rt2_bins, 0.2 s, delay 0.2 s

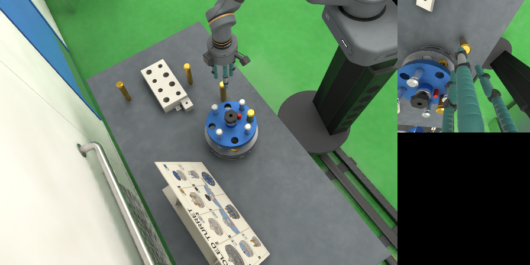R 564 30 194, 0 0 -100, -14 -99 0, 52. Base. Camera 729 669 1122, -1 -43 -90, -96 25 -11

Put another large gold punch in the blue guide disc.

0 128 127 124 127 128 125 151 128 128 128
